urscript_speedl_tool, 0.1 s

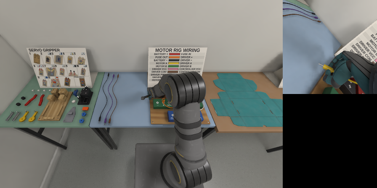R 57 667 497, -2 100 0, -12 0 99, 2, tips 15 28 90, 15 48 91, 5 36 56. Base. Head 0 52. Camera 701, 0 79 62, 100 0 0

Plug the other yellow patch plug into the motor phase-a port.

speedl(in_tool([-0.002, -0.004, -0.004, 0.00, 0.00, 0.00]), a=5)
rq_move(255)
set_thumb([0.000, 0.000, 0.000])
set_index([0.000, 0.000, 0.000])
set_middle([0.000, 0.000, 0.000])
set_base([0.000, 0.000, 0.00])
set_head([0.00, 0.00])
